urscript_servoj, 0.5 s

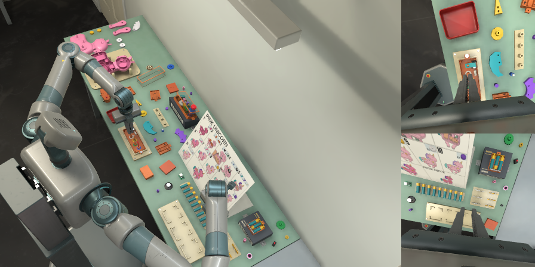R joints 103 86 -91 131 -81 98 -123, 390 -449 968, 0 0 -100, -20 -98 0, 22. L joints 96 45 -103 131 87 -80 -19, 452 193 869, 0 0 -100, 97 -26 0, 4. Torso joints 645. Base. Camera -102 -816 2421, 42 40 -81, 72 -69 4
servoj([1.7921, 1.4978, -1.5830, 2.2852, -1.4197, 1.7147, -2.1426]) # right
rq_move(212) # right
servoj([1.6776, 0.7886, -1.8062, 2.2947, 1.5175, -1.4043, -0.3318]) # left
rq_move(248) # left
set_torso([0.645])
set_base([0.000, 0.000, 0.0000])

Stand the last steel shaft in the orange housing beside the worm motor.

servoj([1.6687, 0.7880, -1.8103, 2.2917, 1.5064, -1.4003, -0.3321]) # left
rq_move(255) # left
set_base([0.000, 0.000, -0.0001])
